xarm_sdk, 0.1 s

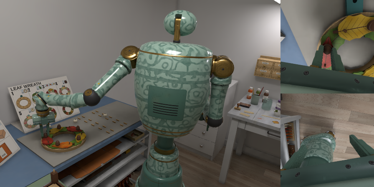R 361 -195 789, 0 0 -100, 0 -100 0, 110. L -189 664 865, 0 -1 -100, 68 -73 0, 20. Base. Camera -1131 -106 1530, 92 22 -33, 25 -97 6
right.set_servo_cartesian([361.5, -195.4, 789.2, 180.0, 0.0, 0.0])
right.set_gripper_position(850)
left.set_servo_cartesian([-188.8, 664.4, 864.8, 179.9, 0.4, 43.2])
left.set_gripper_position(153)
base.move(0.0, 0.0, 0.0)

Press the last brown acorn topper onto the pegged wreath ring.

right.set_servo_cartesian([361.5, -195.7, 789.0, 180.0, 0.0, 0.0])
left.set_servo_cartesian([-188.8, 664.5, 863.5, 180.0, 0.4, 43.2])
left.set_gripper_position(74)
base.move(0.1, -0.1, 0.0)
